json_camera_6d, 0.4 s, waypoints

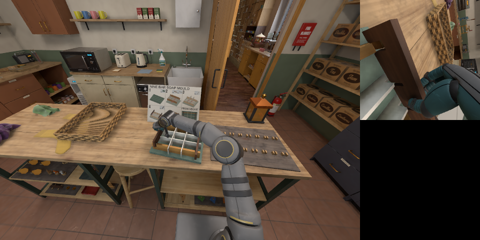R -126 65 791, 17 41 90, -96 -12 24, 8, tips 14 30 103, 19 50 104, 4 51 102. Base. Head 5 39. Camera 646, 0 -78 -63
{"arm": {"position": [-0.126, 0.065, 0.791], "rotation": [-0.210, 0.904, -0.373, -0.962, -0.123, 0.243], "gripper": 0.008, "thumb": [0.014, 0.030, 0.103], "index": [0.019, 0.050, 0.104], "middle": [0.004, 0.051, 0.102]}, "base": [0.000, 0.000, 0.000], "head": [0.080, 0.680]}

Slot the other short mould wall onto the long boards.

{"arm": {"position": [-0.126, 0.080, 0.803], "rotation": [-0.211, 0.903, -0.373, -0.962, -0.123, 0.244], "gripper": 0.000, "thumb": [0.014, 0.040, 0.100], "index": [0.018, 0.046, 0.102], "middle": [0.004, 0.047, 0.100]}, "base": [0.000, 0.000, 0.000], "head": [0.077, 0.680]}
